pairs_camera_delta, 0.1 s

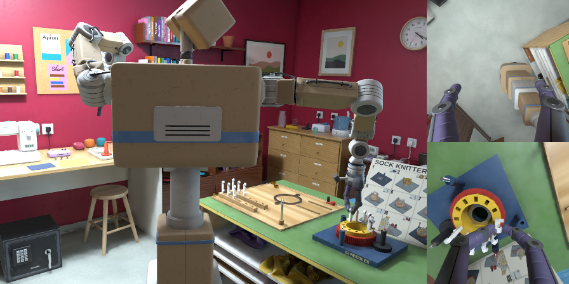R 518 254 1323, -4 98 21, -14 -22 97, 8, tips 0 -12 146, 0 13 146. L -421 -125 1527, -3 98 18, 99 0 12, 126, tips 0 75 146, 0 -74 147. Base. Camera 1380, 2 -98 -19

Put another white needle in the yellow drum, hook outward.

R: position x=+0 y=+1 z=+0 grip=+6 thumb thumb_x=+0 thumb_y=-4 thumb_z=+0 index index_x=+0 index_y=+4 index_z=+0 | L: position x=+0 y=+0 z=+0
